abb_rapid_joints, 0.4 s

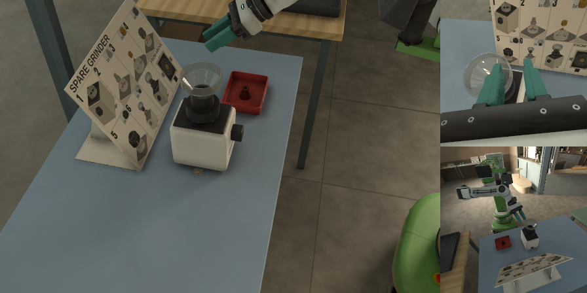R joints 26 109 -81 104 -113 58 58, 856 309 331, 67 45 -59, 56 -83 0, 31. Torso joints 311. Camera 424 1096 981, 30 -58 -75, -89 -46 0
MoveAbsJ [25.9,108.6,-81.5,104.0,-113.2,58.4,57.7], vmax, fine, tool0;
g_MoveTo 30.9;
Set_torso [310.9];

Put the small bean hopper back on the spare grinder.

MoveAbsJ [37.2,107.2,-73.8,119.5,-113.5,65.8,63.3], vmax, fine, tool0;
g_MoveTo 84.4;
